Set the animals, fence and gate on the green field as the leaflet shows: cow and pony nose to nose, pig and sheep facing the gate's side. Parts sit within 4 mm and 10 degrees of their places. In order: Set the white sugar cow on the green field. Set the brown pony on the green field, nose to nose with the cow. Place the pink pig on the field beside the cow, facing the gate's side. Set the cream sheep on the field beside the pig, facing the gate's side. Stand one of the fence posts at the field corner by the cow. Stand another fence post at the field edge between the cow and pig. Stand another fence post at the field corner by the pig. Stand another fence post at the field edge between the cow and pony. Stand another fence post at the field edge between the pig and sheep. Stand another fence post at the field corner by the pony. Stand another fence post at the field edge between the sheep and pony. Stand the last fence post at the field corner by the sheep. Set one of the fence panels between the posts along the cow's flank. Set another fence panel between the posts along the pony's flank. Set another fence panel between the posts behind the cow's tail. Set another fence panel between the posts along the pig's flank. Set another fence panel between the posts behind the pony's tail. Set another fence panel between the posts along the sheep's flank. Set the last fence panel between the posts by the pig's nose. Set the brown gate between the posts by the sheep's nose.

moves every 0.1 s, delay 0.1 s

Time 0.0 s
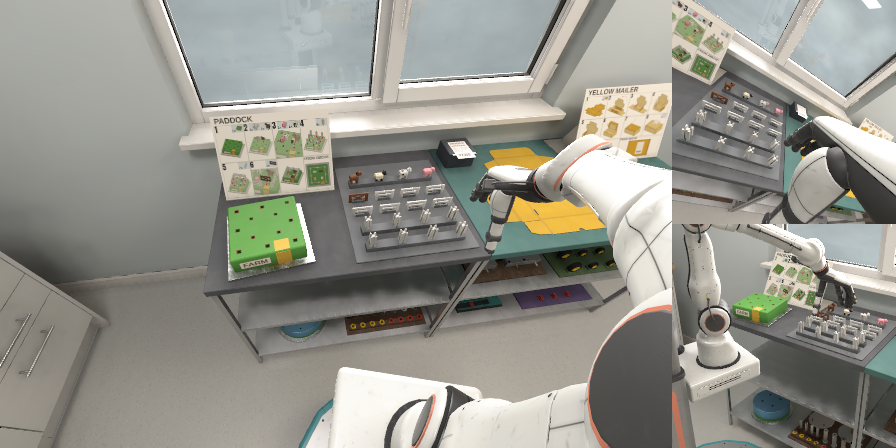C549 R590630363500600500514500599136t521485675i530648677m506649678r482650673l460647646e540529247

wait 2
Ri501500500m501500500r500485502l500497502
Ri503500500m502500500r501441491l502469509
Rm503500500r502416458l509424494
Ri503501500r503429424l511414454
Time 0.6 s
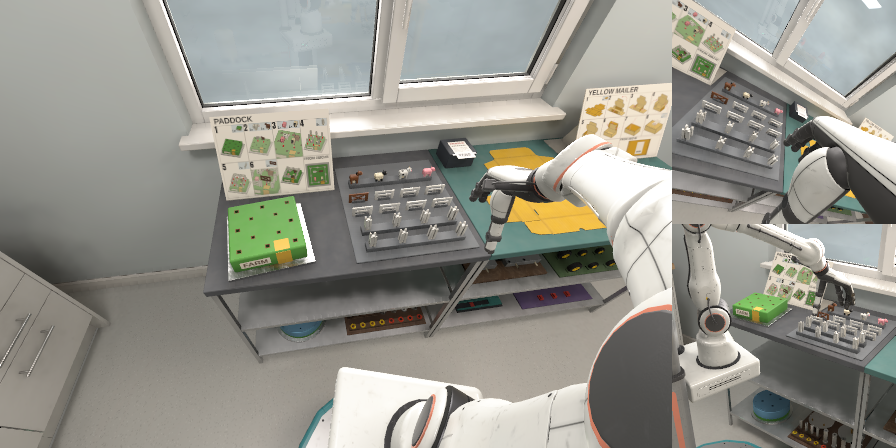C549 R590630363500600500514500599136t521485675i532648677m508649678r483589661l464609655e540529247

Rr501468434l507445436
Rr501494465l501486451
R500500500l499502478
Rr501500498l500502493
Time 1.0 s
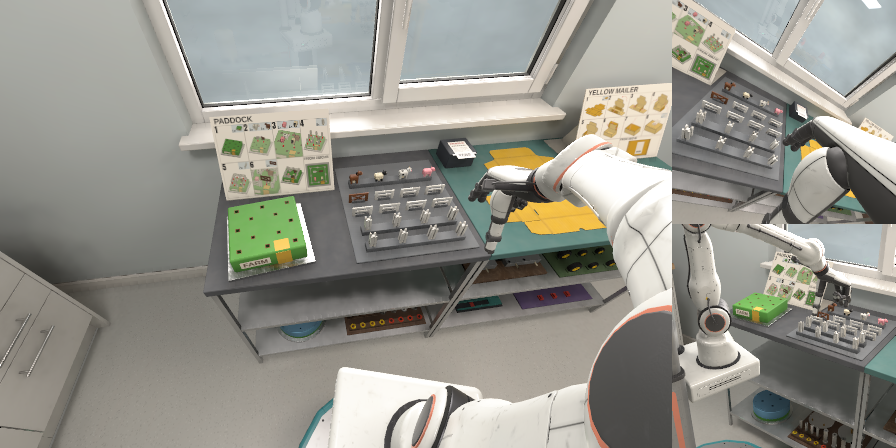C549 R590630363500600500514500599136t521484675i534648677m509649678r485556596l469555591e540529247

Rl501500497 B502504500
R500499499i500501500l501500498 B509513500
Rl501500498 B517526500
B524537500
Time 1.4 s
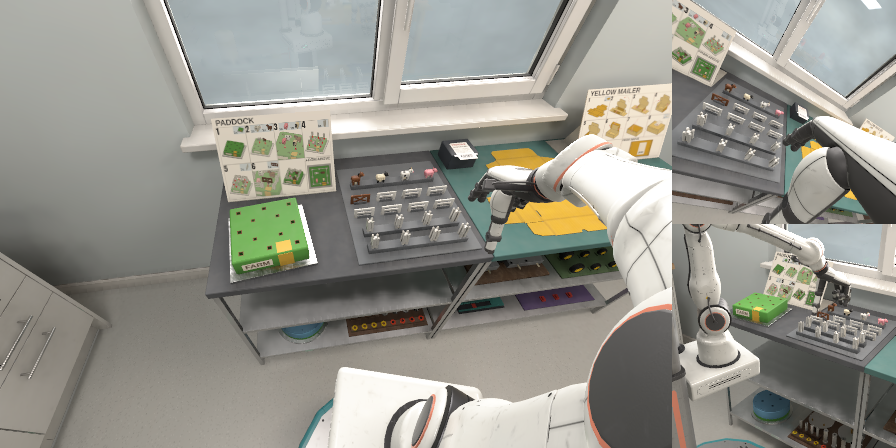C549 R590630363499600500514500599136t521484675i534648677m509649678r486557594l469555586e541530247

B528544500
B531547500
B530546500
B527542500
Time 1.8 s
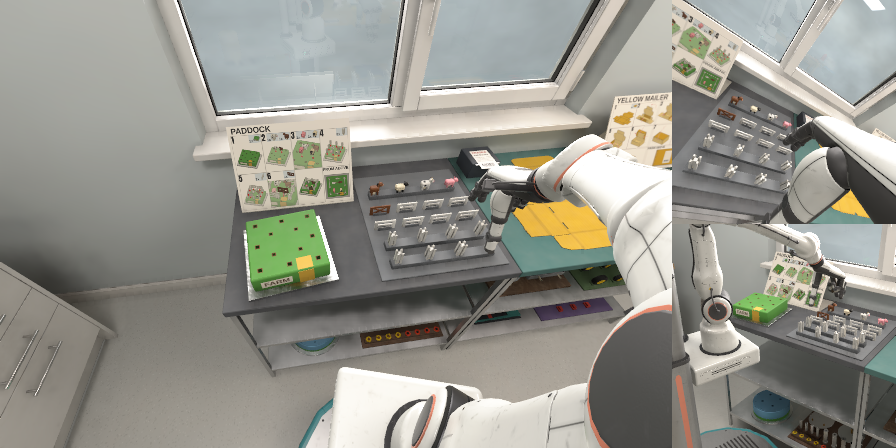C549 R590630363500600500514500599136t521484675i534649677m509649678r486557594l470556585e543529245

B521533500
B514521500
B506509500
hold
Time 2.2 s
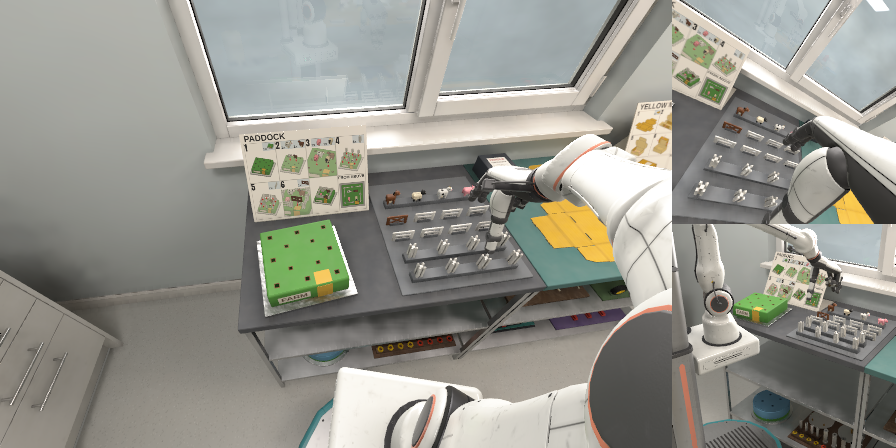C550 R591630363500600499514501599136t521484675i534649677m509649678r486557594l470556585e541529247

hold
hold
hold
R501503510t500505501i500492501m500494500
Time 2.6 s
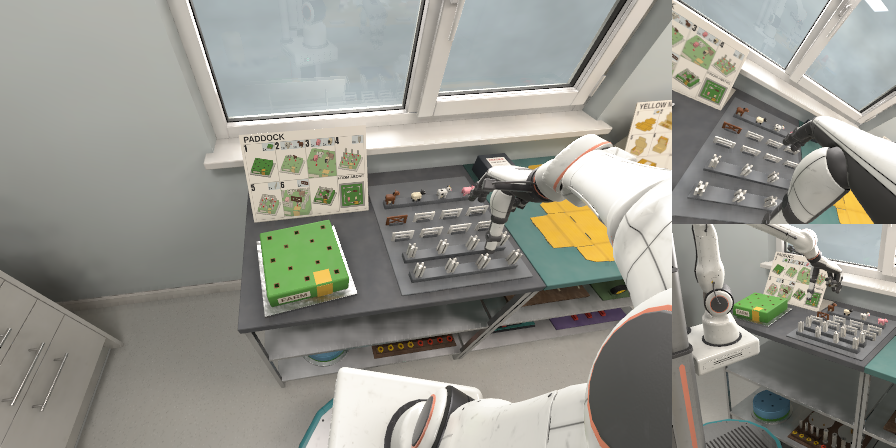C549 R590630363500600500514500599136t521484675i534649677m509649678r486557594l470556585e540529247

R503506521500499500500t500511501i500486501m500489500
R504510534500498500500t500512501i500486500m500488500
R505513543500497500500t500513500i500489500m500488500
R505515547501496500500t500512500i500488500m500488500
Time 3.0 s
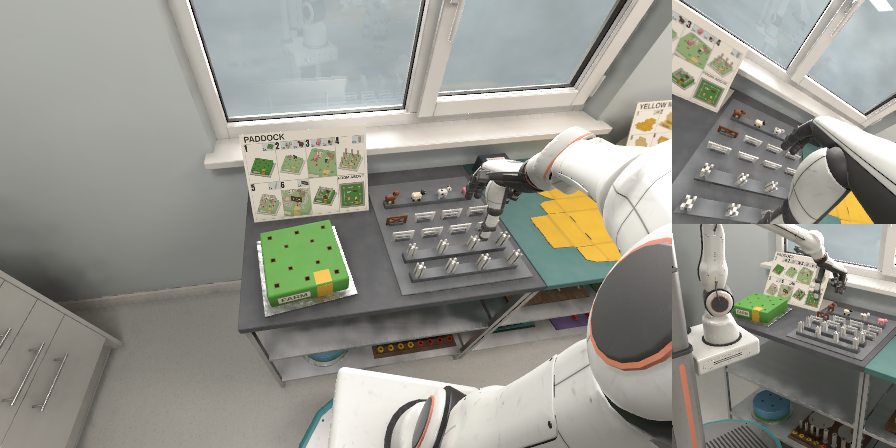C549 R592634377499600498511502599115t522498677i534632678m509636678r486557594l470556585e548530261

R505515549502495500500t500513500i500487500m500488500
R505515550502494500500t500513500i500488500m500488500
R505515550502494499500t500512500i500488500m500488500
R505514549502494499500t500511500i500488500m500488500
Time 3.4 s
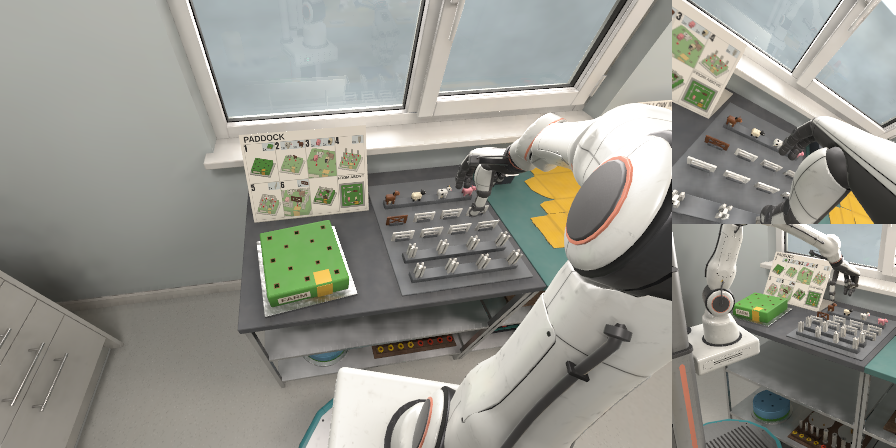C549 R594641399500600498503502600083t522514677i534616678m509620678r486557594l470556585e557535281

R505514549502494500500t500510500i500489500m500488500
R506516548503494500500t500510500i500495500m500489500
R505518549503494500500t500508500i500496500m500495500
R504519548503495500500t500502500m500497500
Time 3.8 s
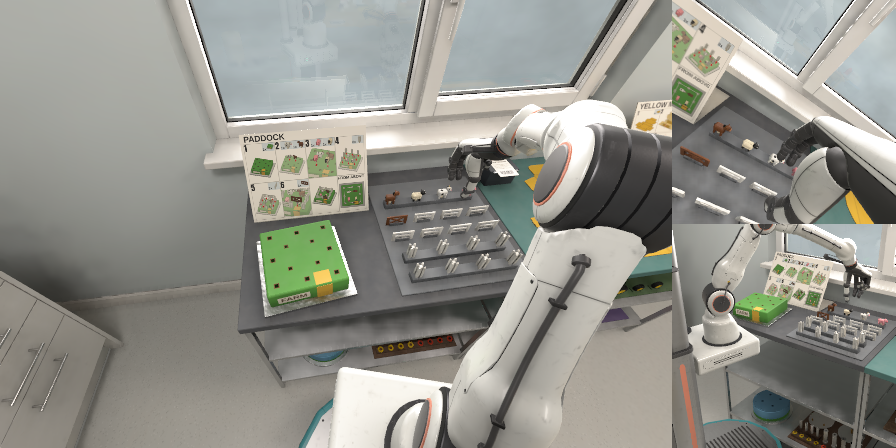C549 R597649420500600498493502600059t522526677i534606678m509606678r486557594l470556585e565547301

R505522546503495500500t500498500i500499500
R505527540503495499500t500503500i500497500m500496500r500501498l500500499
R504530534502497500500t500502500i499500500m500499500r500501500l501500500
R502527522502498500500t500504500i500499500m500498500r500500499l500500499
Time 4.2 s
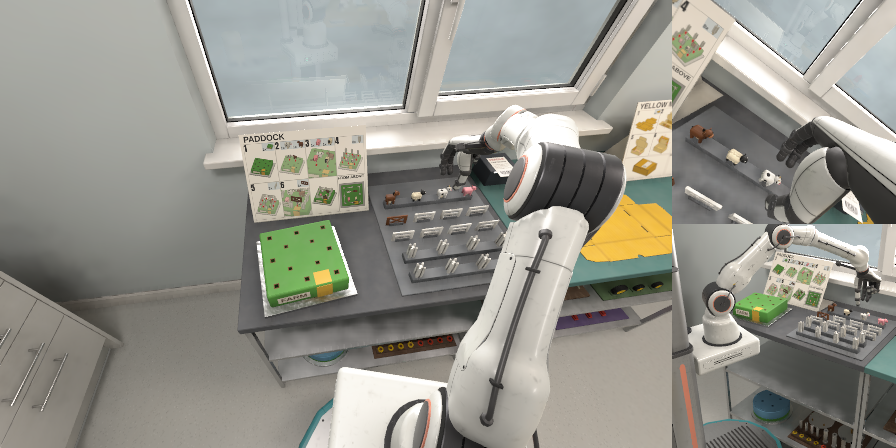C549 R598659437500600498486502599056t522527677i534604678m509604678r486557593l470556584e569560314

R501520510t499500500i500501500m500501500r500500501l501500500
R500510503
Rt500499500i500501500
hold
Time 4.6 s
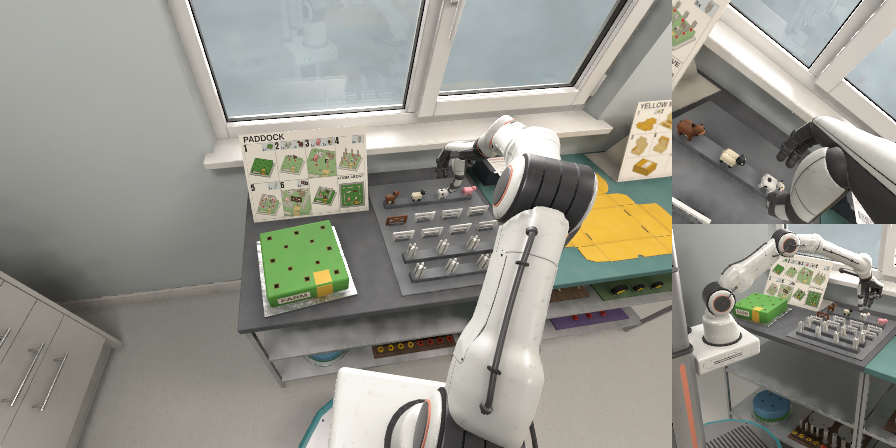C549 R599667441500600499485501599055t521528677i534604678m509605678r486557594l470556584e571569320

hold
hold
hold
R500498498
hold
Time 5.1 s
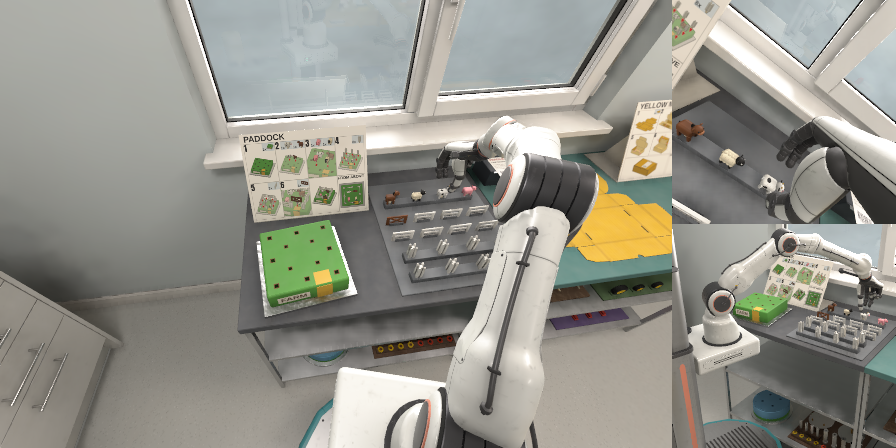C549 R599667441500600500485500599056t521528677i534605678m509605678r486557594l470556584e571568320

hold
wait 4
R500506501t500505500i500495500m500495500
R500514502
R499520501t500505500i500495500m500495500
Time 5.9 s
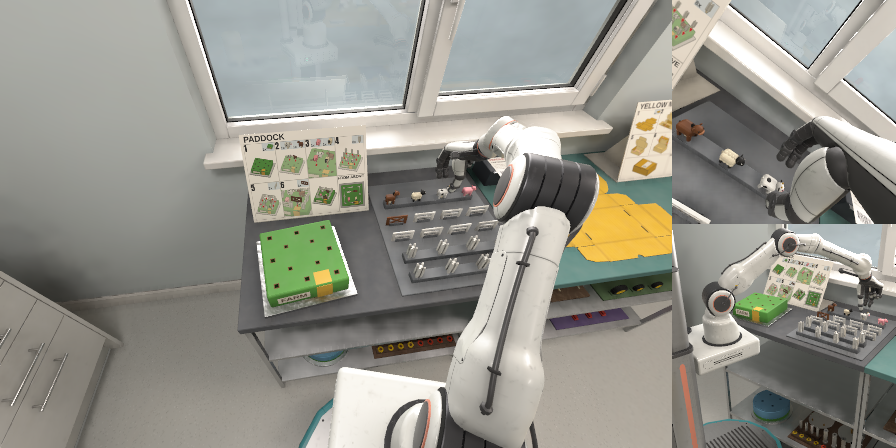C549 R599668442500600500485500599054t521529677i534604678m509604678r486557594l470556584e571569320

R499520500501500500500t500504500i500495500m500495500
R499518499t500504500i500495500m500495500
R500515499t500504500i500495500m500495500
R500508499t500504500i500495500m500495500
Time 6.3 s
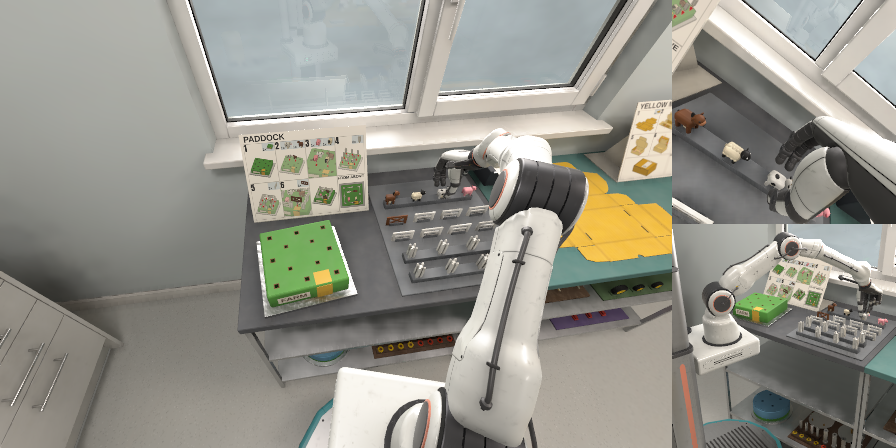C549 R599677442500600500485500599041t522535677i534597678m509596678r486557594l470556584e572572322

Rt500504500i500495500m500495500
Rt500505500i500495500m500495500
Rt500505500i500495500m500495500
Rt500505500i500495500m500495500
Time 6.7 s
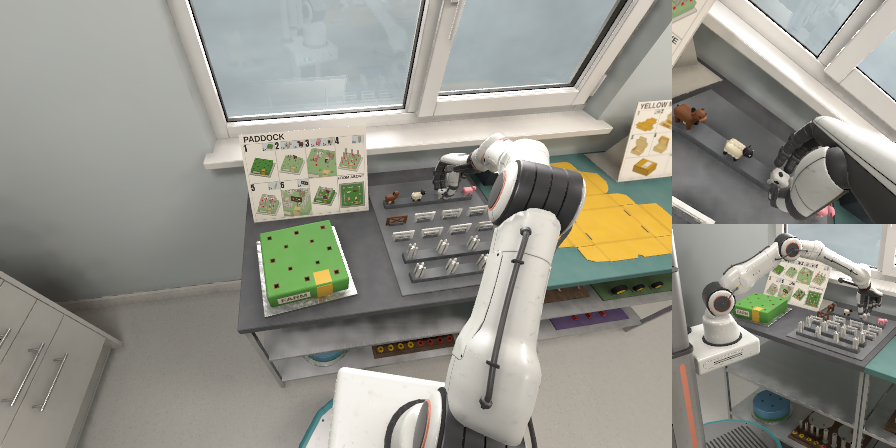C549 R599679442500600500485500599030t522540677i534590678m508590678r486557594l470556584e572573323

Rt500505500i500495500m500495500
Rt500505500i500495500m500495500
R500499499t500501499i500499499m500499499
R500498499t500505498i499498499m500498498r500500498l500500499
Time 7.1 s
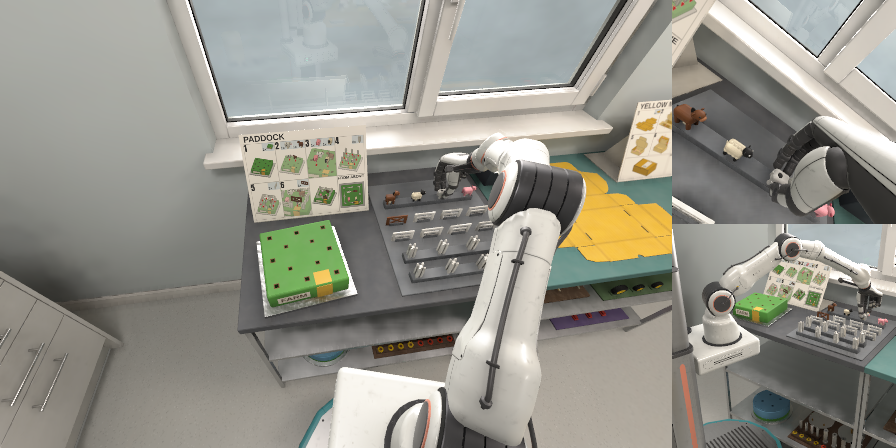C549 R599679442500600500485500599020t522544677i534586679m509586679r486557594l470556584e572573323

R500492499t500509497i499497498m500497497r500500496l500500496
R500482499t500511497i499496498m500496498r500500496l501500496
R498469498t501509498i499495499r500500496l501501496
R494462496r500500496l501501496
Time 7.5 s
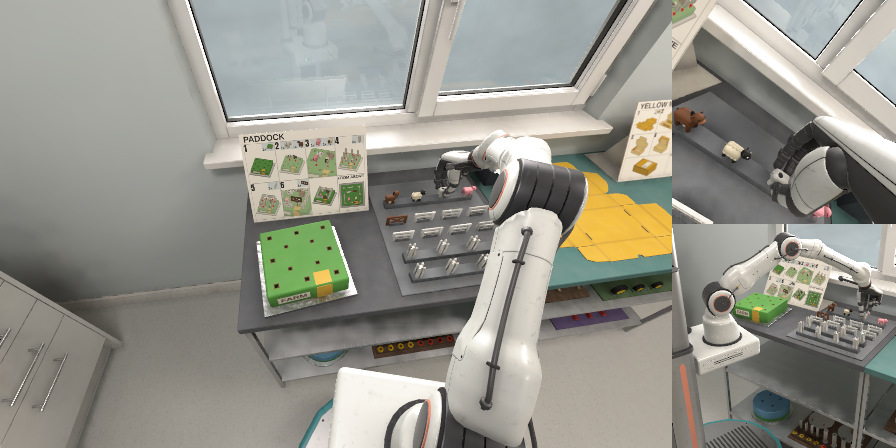C550 R599674442500600500485500599019t521545676i533585677m509585677r486557590l470556581e571570321

R482463491r500500496
R468470484r500501496l500501497
R458482479499499500500r500501496l500501497
R454491477
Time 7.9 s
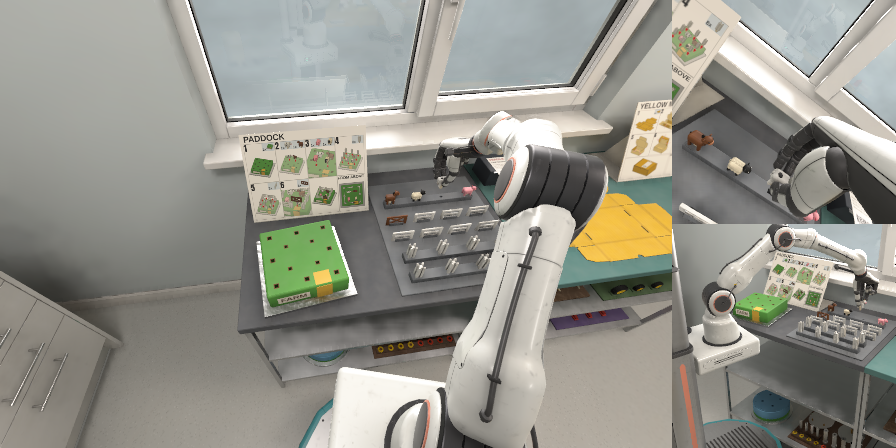C549 R589660438500600501485499599019t522545676i533585678m509585677r486557585l470557577e564557313

R453497476499498500500r499501496l500501497
R452498476
R452499476
R453499476499498501500r500502498l500501499
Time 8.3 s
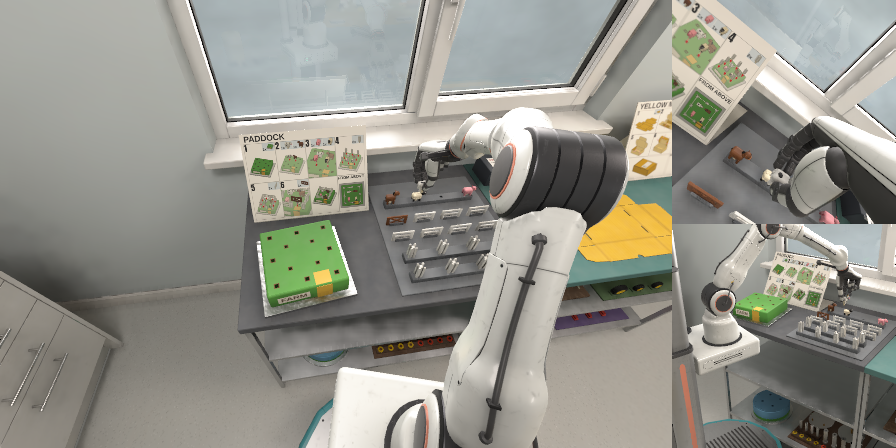C549 R568659427500600501483499599019t522545676i533585678m509585677r486558581l469559573e555547304

R453499475
R453499476499498500500
R453499476m500496499r499502499
R454499476499498501500
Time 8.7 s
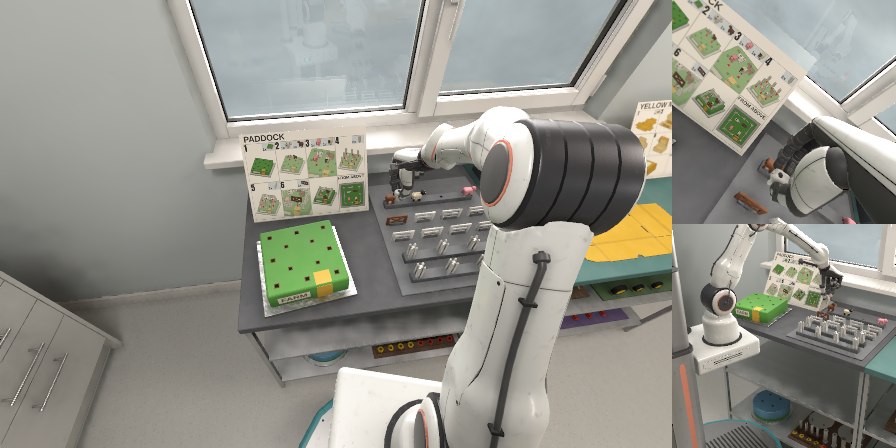C549 R550659418501600501481499598019t522545676i533585678m509585677r486560580l469560573e549542298

R454499476
R453499476
R453499476500498500500
R453498477
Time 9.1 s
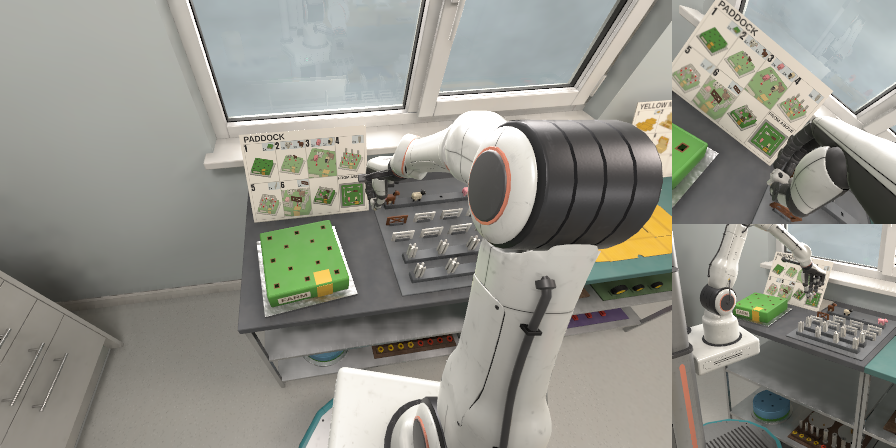C549 R529659408500600500480500598019t522545676i533585678m509585678r485561579l469560572e542538290

R453498476499498501500
R453498476
R453498476499499501500
R453499476499499501500
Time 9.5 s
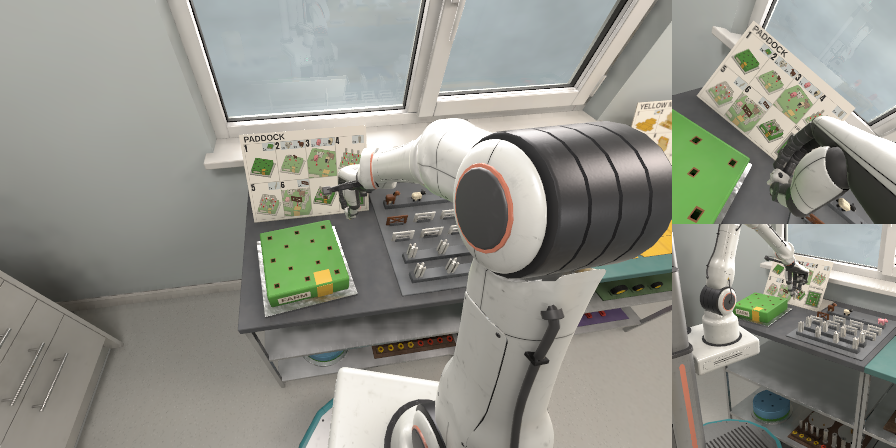C549 R509658398501600501477500597019t522545676i533585678m509585678r485561579l469560572e537535283

R453499475500498501500
R452499475
R452499475499499501500
R453499476499499501500
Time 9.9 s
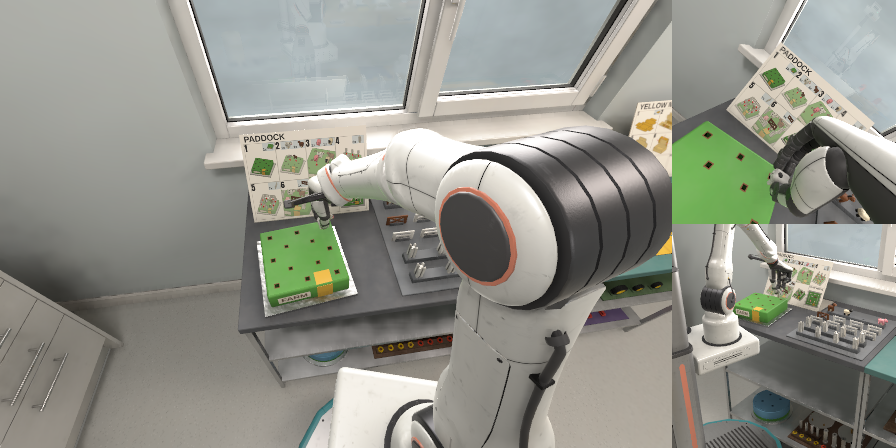C549 R485658387501600501475499597019t522545676i533585678m509585678r485561579l469560572e531534278

R455500476
R458501477
R467503482
R479505488
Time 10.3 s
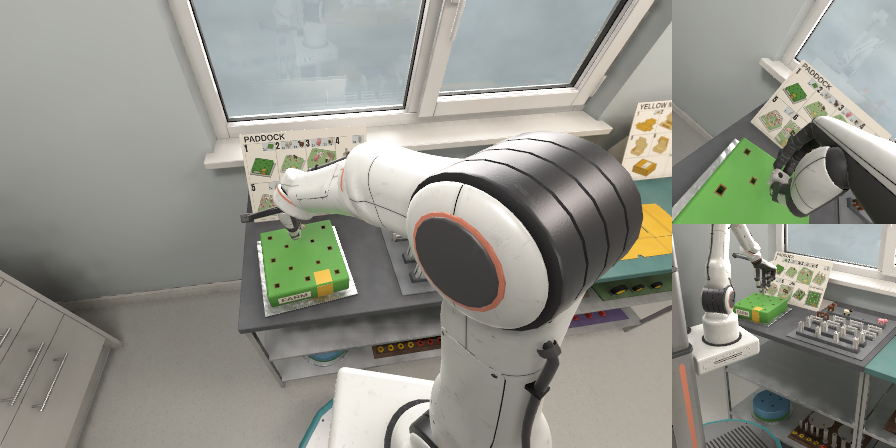C549 R468658378501600501475500597019t522545676i533585678m509585678r485561579l469560572e527534277

R490504494
hold
hold
hold
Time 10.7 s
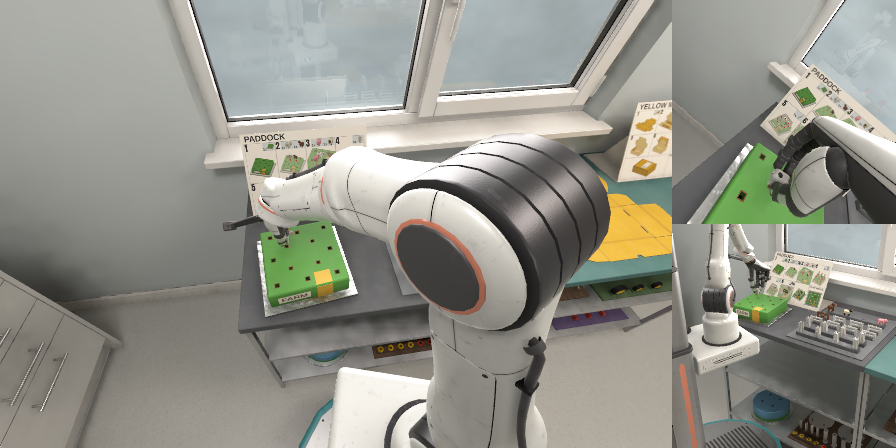C549 R462660375500600500475500597019t522545676i533585678m509585678r485561579l469560572e525535277

hold
hold
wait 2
R502499499
hold
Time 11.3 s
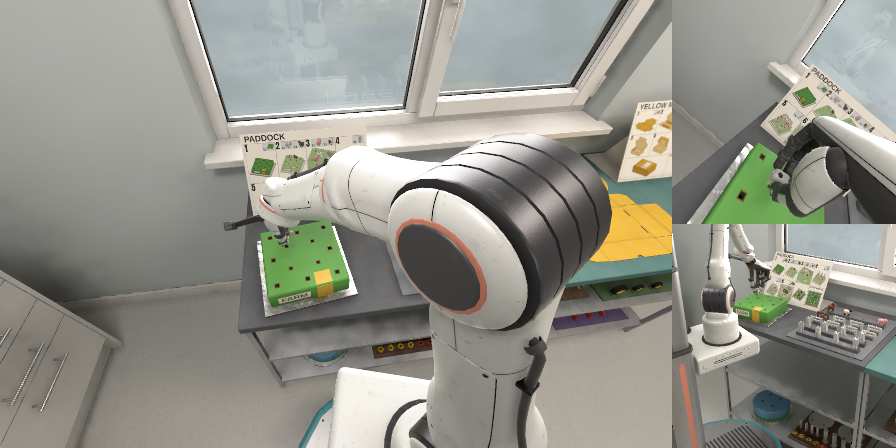C549 R462660375500600500475500597019t522545676i533585678m509585678r485561579l469560572e525535277

hold
hold
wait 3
R502502501500499501500
R504504502
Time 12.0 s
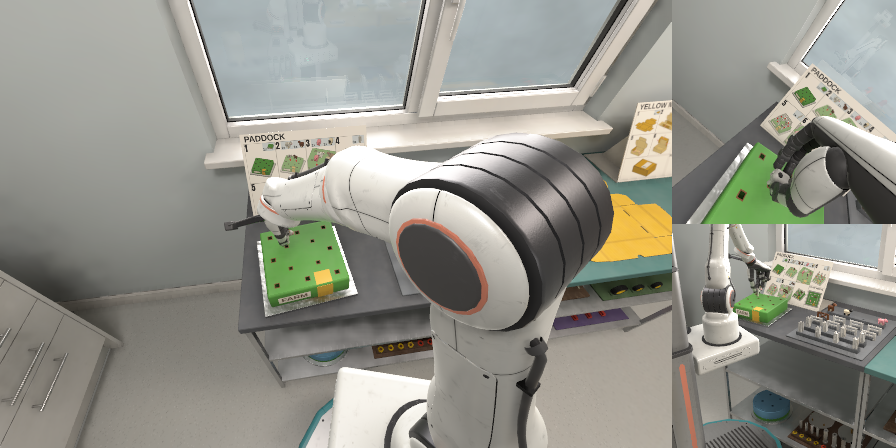C549 R462660375500600500474500597019t522545676i533585678m509585678r485561579l469560572e525535277

R503505501
R502504500
R501505499
R501505499
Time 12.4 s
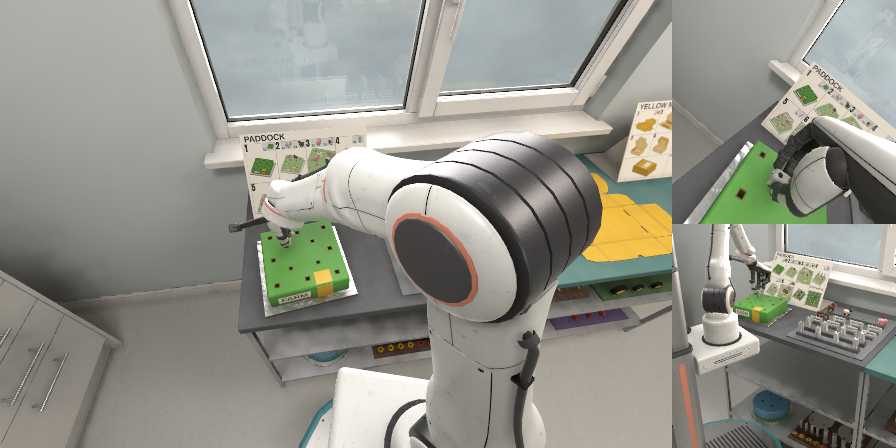C549 R463663376499600500474500596019t522545676i533585678m509585678r485561579l469560572e525535278

R501507499
R501507499
R501506499
R501503500
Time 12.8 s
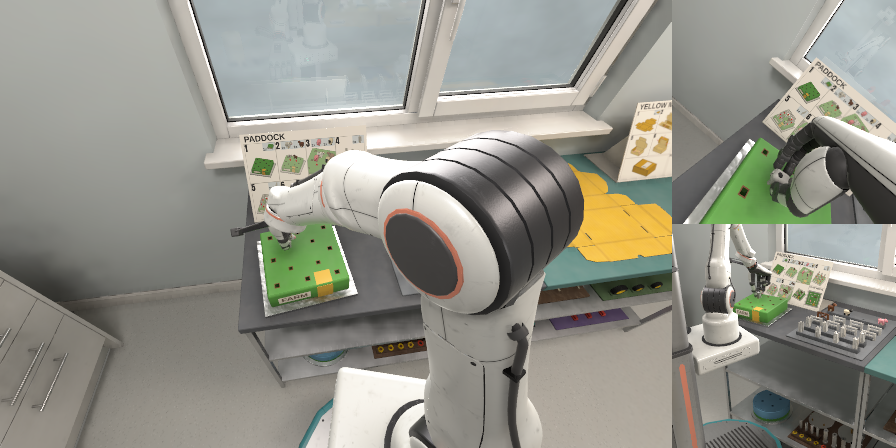C549 R463666376499600500474500596019t522545676i533585678m509585678r485561579l469560572e524536280

R501502499
hold
hold
hold
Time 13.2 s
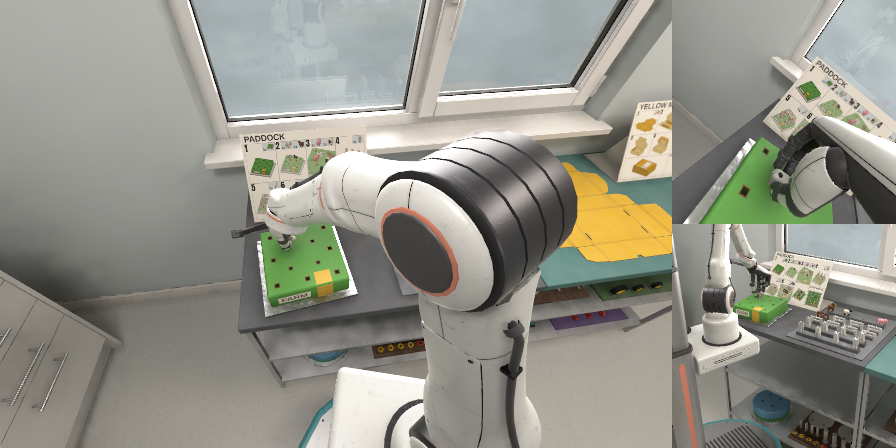C549 R463667376499600500474500597019t522545676i533585678m509585678r485561579l469560572e523536280

Rt500504499i500498499m500498499
R501498500t501500500i500499500m500499500
Rt500499500i500501500m500501500
R500496499t500498500i500502500m500502500
R500488499t500498500i500503500m500503500
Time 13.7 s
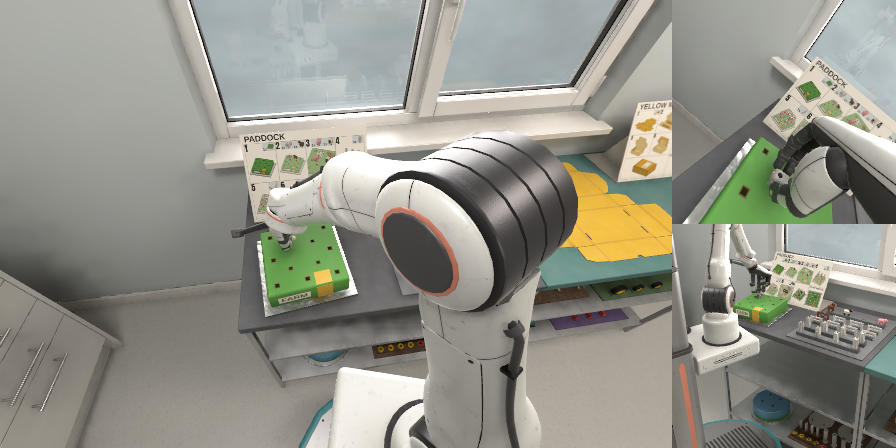C549 R463667376499600500474500597022t522543677i533586678m509586678r485561579l469560572e523536280

R502478500t500498500i500503500m500503500
R507470503t500492500i500509500m500509500r500498505l501497503
R513468508t500487500i500514500m500514500l500498504
R526479517t500490500r500498510l501497508
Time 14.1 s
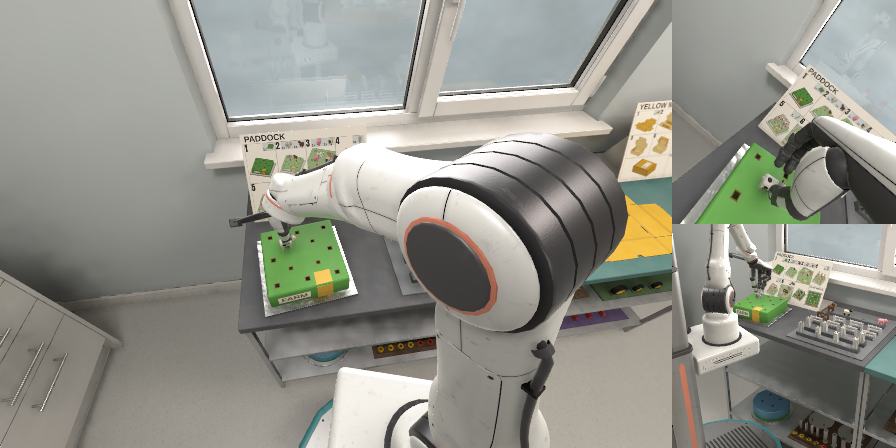C549 R465655378499600500474499597039t522536677i533596678m509596678r485559583l469557575e528534275

R537494524500501500500r500498507l501499505
R542503527r500500505
R542505528500502500500r500500503l501500502
R542505528500502499500r500500503l500500502
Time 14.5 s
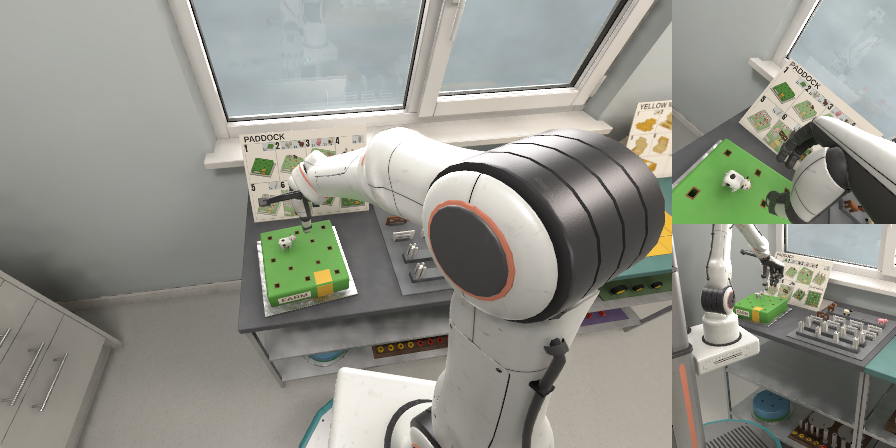C549 R482655389499600500475500597051t522530676i533603678m509603678r486558590l469556581e531534279

R543505527500502499500l500500502
R543504527501502499500r500499502l500500502
R543504526501502499500
R543505527501502500500l501500502
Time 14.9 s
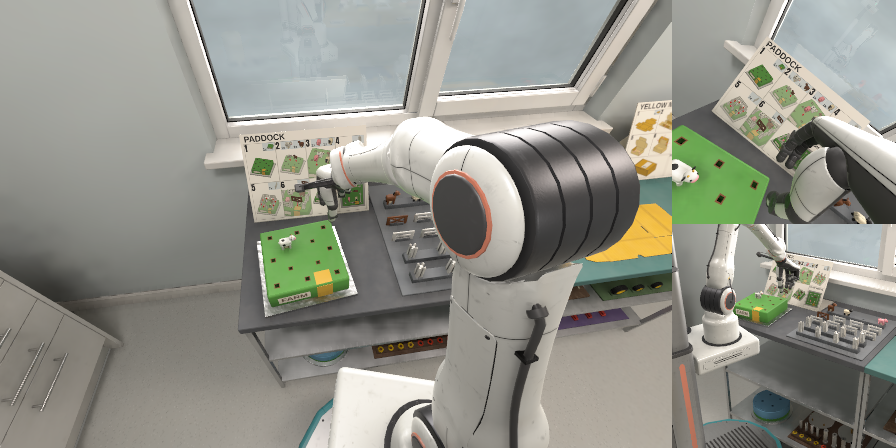C549 R500657401499600499478501598051t522530677i533603678m509603678r486557593l469556583e534537286

R543505527501502500500l501499501
R543505526501503499500
R542505526
R541505526501502499500
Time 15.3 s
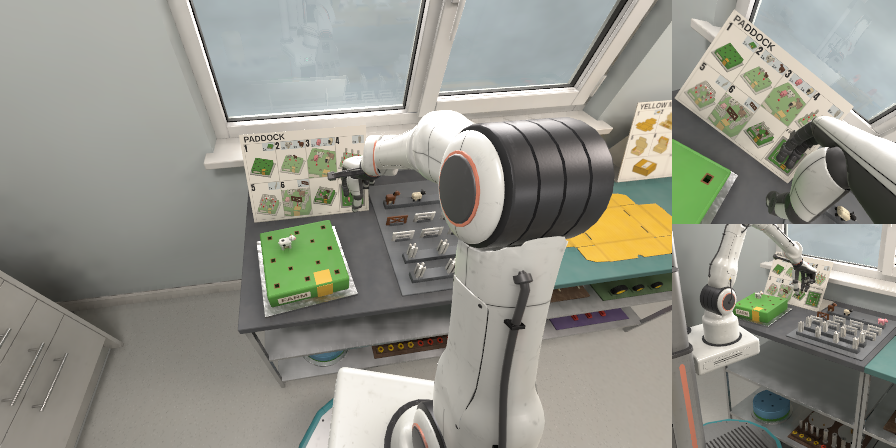C549 R518660414499600499481501598051t522530677i533603678m509603678r486557593l470555584e539541295

R542504526501502499500
R542505526501502499500
R542505526501502499500
R539506525501502500500
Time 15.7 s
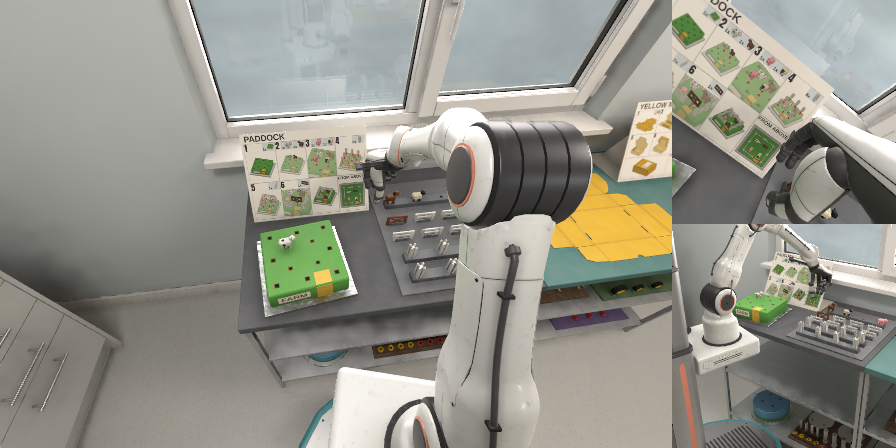C549 R536663426500600499483501599051t522530677i533603678m509603678r486557593l470555584e545547305

R536506523
R529507517
R519506511
R509504505
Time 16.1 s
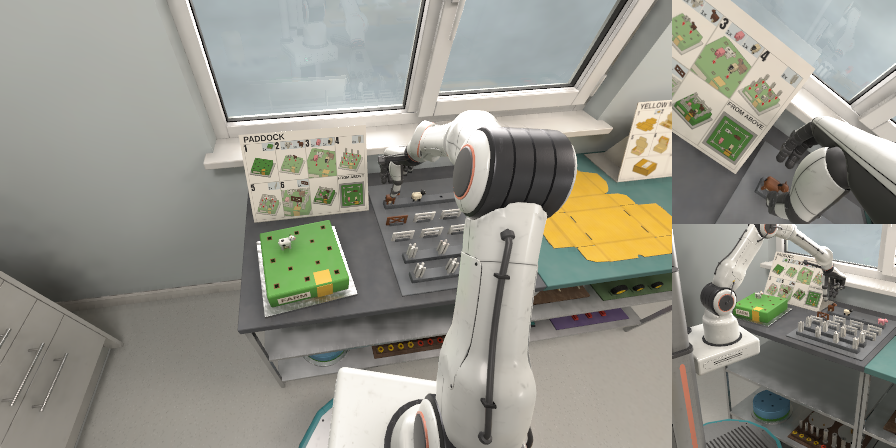C549 R548666433499600499484501599051t522530677i533603678m509603678r486557593l470555584e549552311

R502500501501501499500
hold
hold
hold
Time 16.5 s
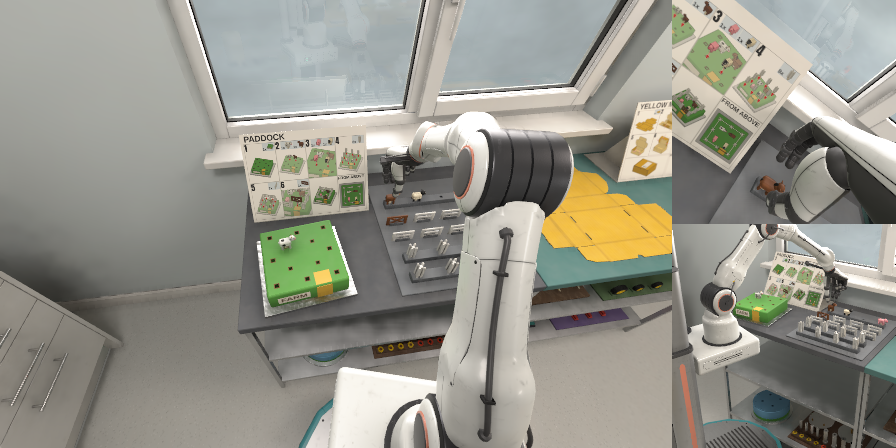C549 R550666435500600499485501599051t522530677i533603678m509603678r486557593l470555584e550553312

hold
hold
R499499499
hold
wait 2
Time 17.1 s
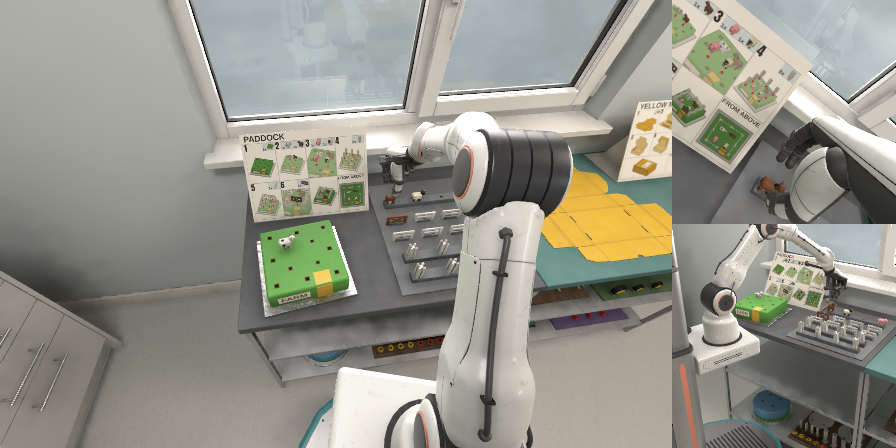C549 R549666435500600500485501599051t522530677i533603678m509603678r486557593l470555584e549553312

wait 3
R502506499t500505500i500494500m500495500
R502514500501500500500
R502520500i500494500m500495500
R501520499t499504500i500494500m500495500
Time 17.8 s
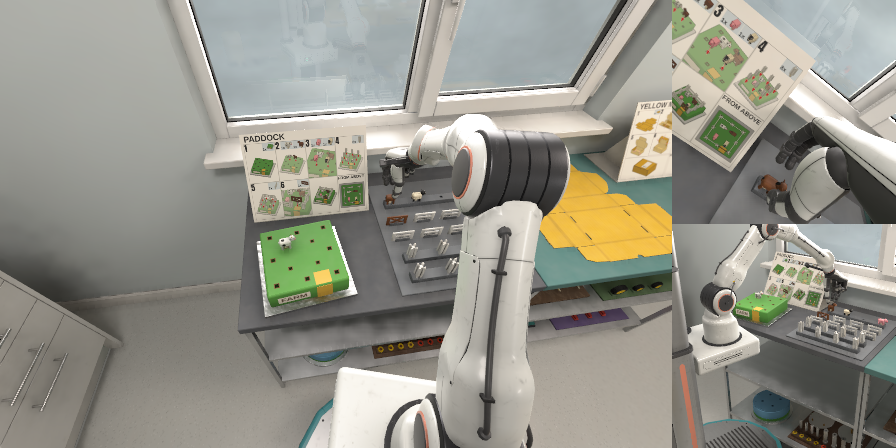C549 R550670435500600500485500599043t522534677i533598678m509599678r486557593l470555584e550554313

R501519499i500494500m500495500
R500515499t500504500i500494500m500495500
R500508499t500504500i500494500m500495500
Rt500504500i500494500m500495500
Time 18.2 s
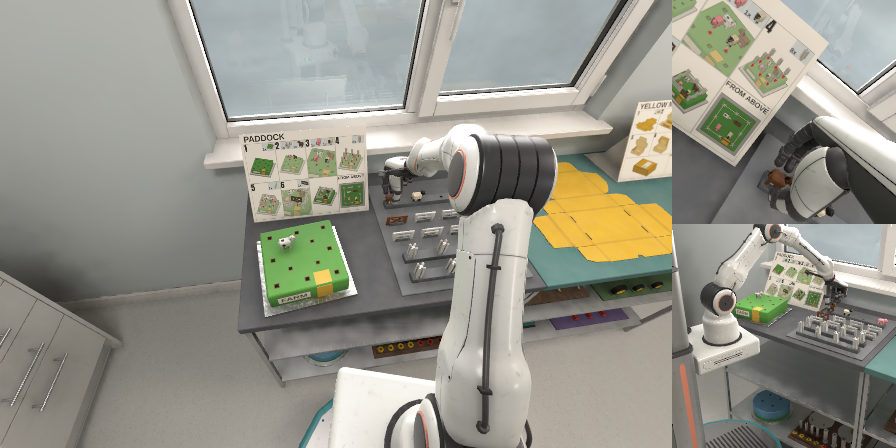C549 R550679435500600500485500599032t521538677i533590678m509592678r486557593l470555584e550558317

Rt500504500i500494500m500495500
Rt500505500i500494500m500495500
Rt500505500i500493500m500495500
Rt499500500i500498499m500495500
